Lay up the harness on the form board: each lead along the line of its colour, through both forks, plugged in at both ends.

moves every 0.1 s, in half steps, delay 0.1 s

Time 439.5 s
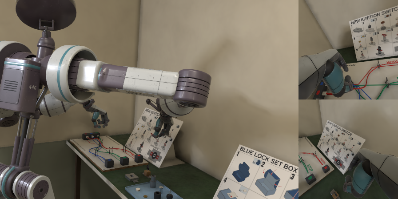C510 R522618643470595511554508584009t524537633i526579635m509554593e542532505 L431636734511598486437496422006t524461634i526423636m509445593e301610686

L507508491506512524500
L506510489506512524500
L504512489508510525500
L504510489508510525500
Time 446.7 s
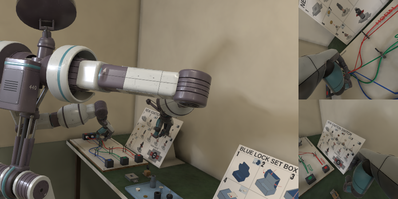C510 R522618643470595511554508584009t524537633i526579635m509554593e542532505 L431655731455589513434477428000t524453634i527433636m509444579e328620683

L509502507499494492500
L509502507499494492500
L509502507499494492500
L509502505499494492500
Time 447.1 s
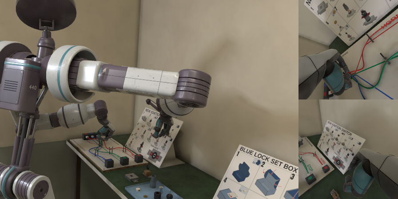C510 R522618643470595511554508584009t524537633i526579635m509554593e542532505 L434655732461592509437481425000t524453634i527433636m509444579e329621682

L506500504
L503500501
hold
hold
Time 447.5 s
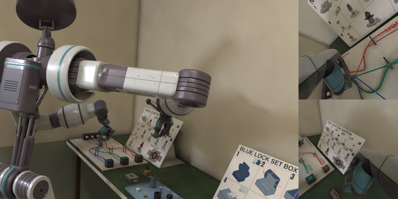C510 R522618643470595511554508584009t524537633i526579635m509554593e542532505 L434655733463593508437482424000t524453634i527433636m509444579e329621681

R493502514502504504500t500502500i500499500
R480506530503508507500t500503500
R469512550506512513500t500502500
R460516565507516517500t500501500i500499500
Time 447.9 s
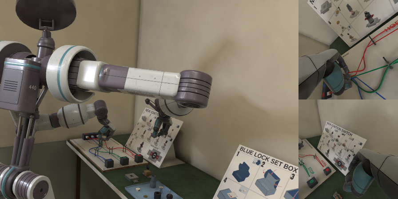C510 R518619649465593515558509581007t524539633i526578635m509554593e544533511 L434655732463593509437482424000t524453634i527433636m509444579e329622681

R452522575507518517500t500504499i500496499m500500497
R449526579509520516500t501507497i501493497m500499496
R447528579511518515500t500499501i500500501m500500501e524528590
R446528578511516515500e520528592
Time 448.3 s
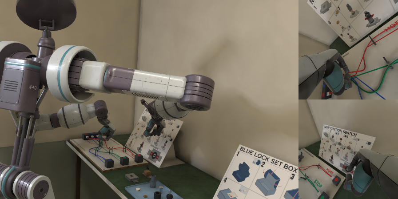C510 R507624667457587525567512573000t525544631i527574633m509554590e550539529 L434655733463593509437482424000t524453634i527433636m509444579e329622681

R448530577512516512500e515532591
R449534574511516510500t500498500
R449538570511514510500
R453542564508512509500
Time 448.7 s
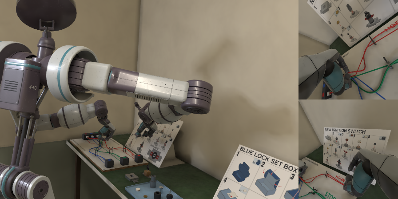C510 R495632685452579538574513566006t524539633i526577636m509554593e553547549 L434655733463593509437482424000t524453634i527433636m509444579e329622681

R455546558508510508500
R460548554507508506500
R463550546506506504500e487548562
R466550538505506502500
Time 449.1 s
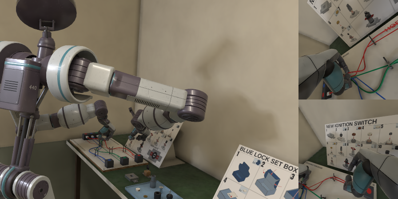C510 R487641696451576543576514563006t524539633i526577636m509554593e551558564 L434655733463593509437482424000t524453634i527433636m509444579e329622681

R471548534
R472548527503504501500
R477542523
R482540519
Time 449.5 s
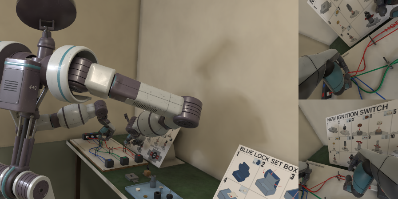C510 R481651703451574545578514561006t524539633i526577636m509554593e548568572 L434655733463593509437482424000t524453634i527433636m509444579e329622681

R487534514e488522523
R489528509e491516519
R493514505
hold
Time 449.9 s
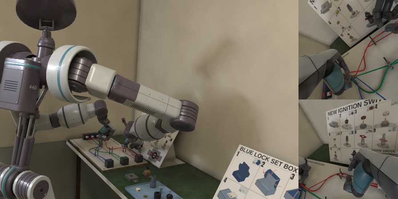C510 R479657705451574546578513561006t524539633i526577636m509554593e546572576 L434656732463593508437482424000t524453634i527433636m509444579e329622681

hold
hold
hold
hold
hold
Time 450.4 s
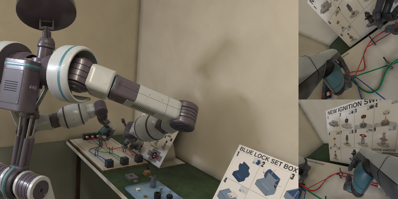C510 R479656705451574546578513561006t524539633i526577636m509554593e546572576 L434655733463593508437482424000t524453634i527433636m509444579e329622681

R498512505
R493526509
R492530508
R498524505
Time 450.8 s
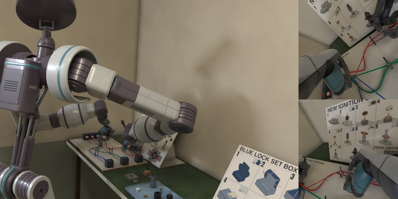C510 R478661707451574546578513561006t524539633i526577636m509554593e544575578 L434655733463593508437482424000t524453634i527433636m509444579e329622681

R499514503
hold
hold
Rt500502500i500498500
Rt500506500i501495500
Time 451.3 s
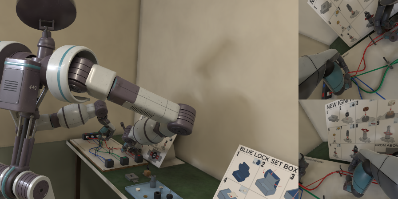C510 R478662707451574546578513561006t524539633i526577636m509554593e544576578 L434655733463593509437482424000t524453634i527433636m509444579e329622681

Ri501495500
Ri501495500
Rt500503500i500495500
Ri500495500
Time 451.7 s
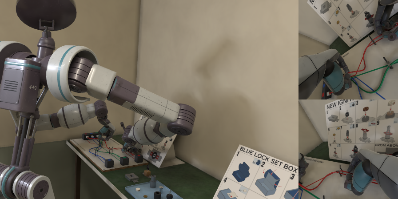C510 R478662707451574546578513561000t524545633i527571636m509554593e544576578 L434655733463593508437482424000t524453634i527433636m509444579e329622681

Rt500503500i501495500
Rt500504500i501495499
Rt500504500i501495499
Rt500504500i500495499
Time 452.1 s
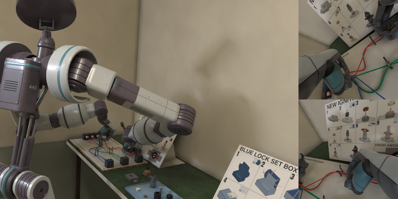C510 R478662707451574546578513561000t524548634i528566636m509554593e544576578 L434655733463593508437482424000t524453634i527433636m509444579e329622681

Rt500501499i500499499
Rt501504498i501496497m500500499
Rt501507497i501494496m500499496
Rt501508496i501492495
Ri501492496m500500496
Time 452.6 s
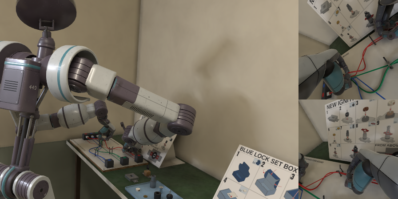C510 R478662707451574546578513561000t524548634i528565636m509554590e544576578 L434655733463593508437482424000t524453634i527433636m509444579e329622681

Rm500500496
Rm500500496
Rm500500496
Rm500500496
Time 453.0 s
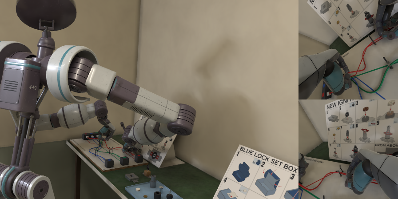C510 R478662707451574546578513561000t524548634i528565636m509554585e544576578 L434655733463593508437482424000t524453634i527433636m509444579e329622681

Rm500500496
R500502500499500498500m500500496
R500502500497502497500m500501497
R498504501496502495500
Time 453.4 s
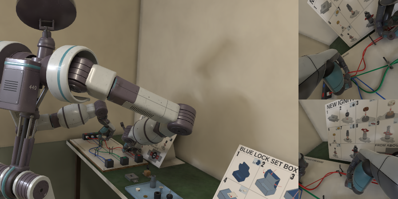C510 R478663707452575545578513561000t524548634i528565636m509554580e544576579 L434655733463593508437482424000t524453634i527433636m509444579e329622681

R498504501495502493500m500502499e499492518
R500504500495500493500m500501499
R498500501495500493500
R497504499493502494500
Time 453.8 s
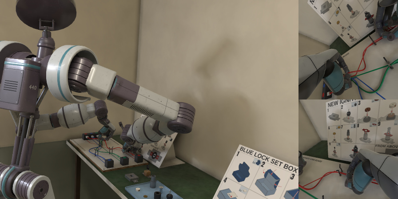C510 R478664707457579543580511559000t524548634i528565636m509556579e543575582 L434655733463593508437482424000t524453634i527433636m509444579e329621681

R498504501495502493500
R498504501495500493500
R498504501496500495500
R500502500496502495500
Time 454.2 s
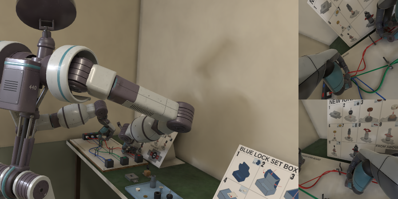C510 R478664707460582541580510558000t524548634i528565636m509556579e543575585 L434655733463593508437482424000t524453634i527433636m509444579e329621681

R500504500495502493500
R498502501495500493500
R498502501496500495500
hold
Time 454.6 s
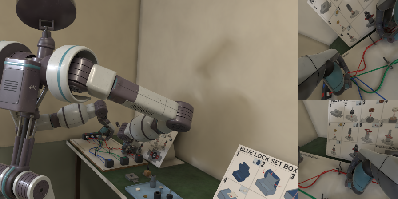C510 R478665707464585538581509557000t524548634i528565636m509556579e542575587 L434655733463593508437482424000t524453634i527433636m509444579e329621681

R500502500499500498500
hold
hold
hold
L500506500500500496500
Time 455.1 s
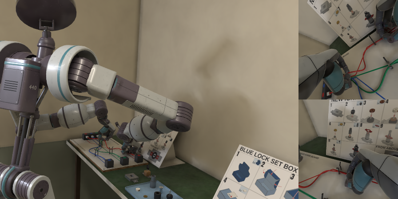C510 R478665706464586538581509557000t524548634i528565636m509556579e542575587 L434655733463593508437482424000t524453634i527433636m509444579e329621681

L500510500501498491500
R498500501 L501512497501498491500
L500510500501500491500
L500514500501500491500
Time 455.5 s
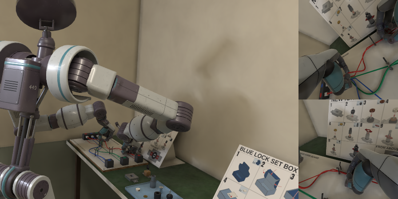C510 R478665706464585538581509557000t524548634i528565636m509556579e542575587 L435658732469595508437486424000t524453634i527433636m509444579e326623679

L499514498499500492500
L500512500499500494500
L500512500501500493500
L500514500501500491500
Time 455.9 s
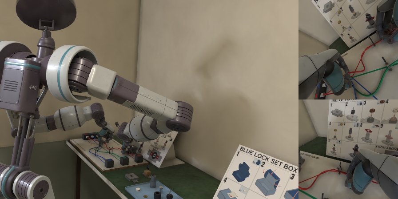C510 R478665706464585538581509557000t524548634i528565636m509556579e542575587 L435660732474596508436489424000t524453634i527433636m509444579e324625677

L500514500501500491500
L500510500501500491500
L500512500499500492500
L499512498499500494500
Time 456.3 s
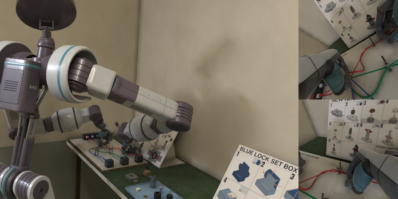C510 R478665706464585538581509557000t524548634i528565636m509556579e542575587 L435663732481598508435493424000t524453634i527433636m509444579e321626674

L500510500499500494500
hold
L500502500
hold
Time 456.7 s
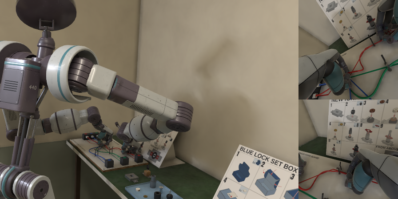C510 R478665706464585538581509557000t524548634i528565636m509556579e542575587 L435664732483598507435495424000t524453634i527433636m509444579e319627673

hold
hold
L503502503500496500500
L509506505500494500500
L509506505500494500500
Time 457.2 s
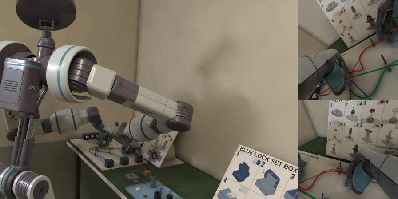C510 R478665706464585538581509557000t524548634i528565636m509556579e542575587 L436665733483598507437495423000t524453634i527433636m509444579e321627673

L506502504499492498500
L506500504499492498500
L505502502500492500500
L503502501500492500500
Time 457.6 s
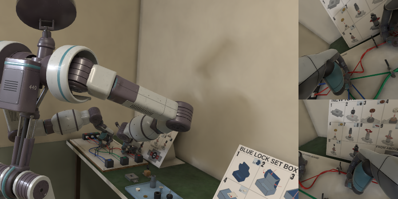C510 R478665706464585538581509557000t524548634i528565636m509556579e542575587 L437666733484599506441495419000t524453634i527433636m509444579e323628672

L503500501500494500500
L503500501499494498500e506500504
L503500501499492498500
L503502501498492501500
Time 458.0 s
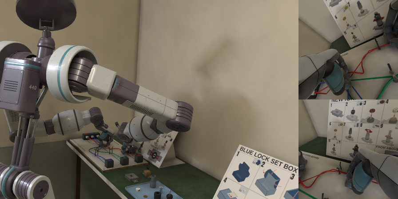C510 R478665706464586538581509557000t524548634i528565636m509556579e542575587 L437666734484599504446495416000t524453634i527433636m509444579e324628672

L505500502500492500500
L503500503500492500500
L503500501500492500500
L503500503500492500500
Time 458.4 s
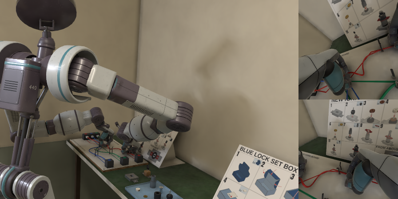C510 R478665706464585538581509557000t524548634i528565636m509556579e542575587 L438666734484599502451495413000t524453634i527433636m509444579e326629671

L503500503500494500500
L503500501500494500500
L503500501499492498500
L503500503497492499500
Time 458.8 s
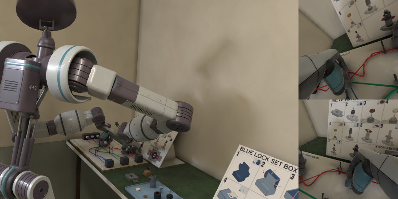C510 R478665706464585538581509557000t524548634i528565636m509556579e542575587 L438666735485599502455494411000t524453634i527433636m509444579e328630671

L502500504498492501500
L502500504500492500500
L502502504500492500500
L502500504500492500500
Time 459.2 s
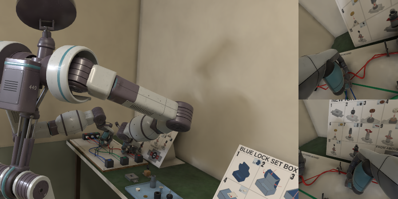C510 R478665706464585538581509557000t524548634i528565636m509556579e542575587 L438666736485599499461494408000t524453634i527433636m509444579e330630670

L503500503500492500500
L503500503500494500500
L502500504500494500500
L502500504500492500500
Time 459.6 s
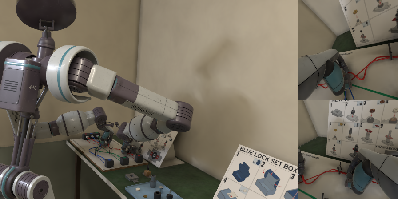C510 R478665706464585538581509557000t524548634i528565636m509556579e542575587 L438666736486599498466494406000t524453634i527433636m509444579e332631670

L502500504500492500500
L502500504501492502500
L502500504501492502500
L502500504500492500500
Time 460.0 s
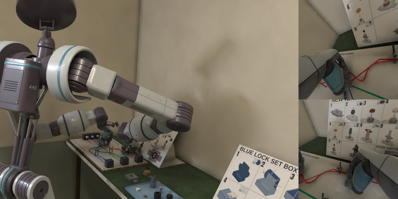C510 R478665706464585538581509557000t524548634i528565636m509556579e542575587 L438666737486599498471494404000t524453634i527433636m509444579e334631669

L502500504500492500500
L502500506498492501500
L502500506498492501500
L502500506500494500500
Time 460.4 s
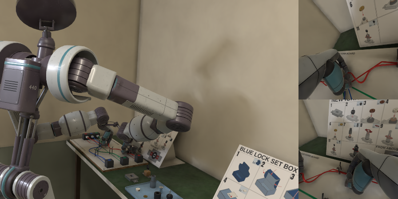C510 R478665706464585538581509557000t524548634i528565636m509556579e542575587 L438666738486599496478493403000t524453634i527433636m509444579e336632669

L503500503500494500500
hold
L503500501
hold
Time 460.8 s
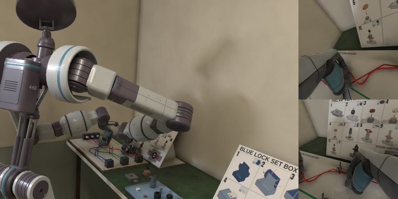C510 R478665706464585538581509557000t524548634i528565636m509556579e542575587 L439666738486599495481493402000t524453634i527433636m509444579e337632669

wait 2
Lt501494497i501506497m500500501
Lt500500498i500498498m500501506
Lt500507499i499490499m500499509
Lt500509500i498488500m500501511
Lt501509501i499490501m499501508
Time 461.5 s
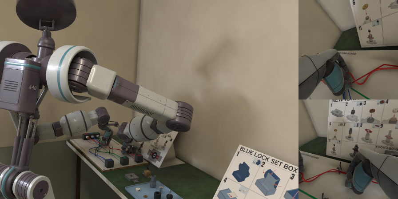C510 R478665706464585538581509557000t524548634i528565636m509556579e542575587 L439666738486599496481493402004t523459633i527425635m509444588e337632669

Lt501506500m499501505
Li500499500
Lm500500501
hold
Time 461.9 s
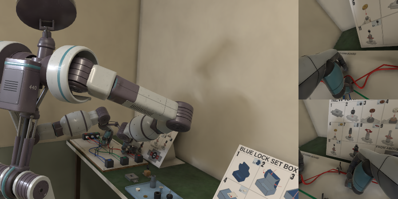C510 R478665706464585538581509557000t524548634i528565636m509556579e542575587 L439666738486599496481493402011t524464634i526420636m508446593e337632669

hold
Lt501499501
hold
Lt501498501
Lt501498500
L500494500
L501482502
L502470504e501490513
L502462504t501499499e503488516
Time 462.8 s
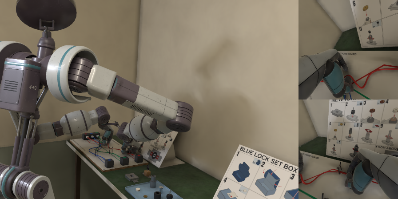C510 R478665706464585538581509557000t524548634i528565636m509556579e542575587 L439663738486599496481493402010t524463634i526420636m508446593e337631670

L499458503e504488515
L499454503
L498448505499502498500t500499499
L493450505500506496500
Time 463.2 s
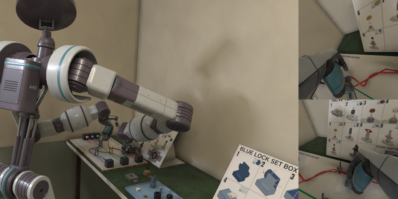C510 R478665707464585538581509557000t524548634i528565636m509556579e542575587 L439652739487599496480493402009t525463633i526420636m508446593e338628673

L484458503501510491500t499500500
L479464502499514487500
L477470501497518484500
L479474502497518484500
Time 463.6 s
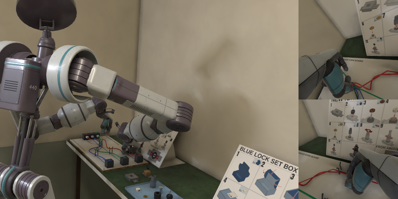C510 R478665706464585538581509557000t524548634i528565636m509556579e542575587 L436645739494600497471495404009t524462633i526420636m508446593e330628674

L479478502497518484500
L481482502496516485500
L481482502496516485500
L481484502496516485500
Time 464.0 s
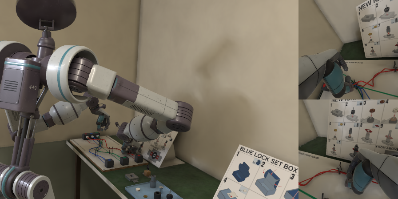C510 R478665706464585538581509557000t524548634i528565636m509556579e542575587 L432639740506600494457497410009t524462633i526420636m508446593e321627673

L481488502496516485500
L484488503496514485500
L484488503494512487500
L486490502495512489500e468490501
